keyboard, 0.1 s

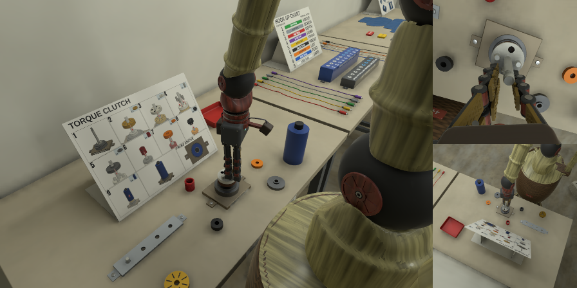R 42 543 596, 0 100 -1, 34 1 94, 18. Base. Camera 638, -1 60 80, 100 2 0

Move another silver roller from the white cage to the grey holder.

> f1 x3
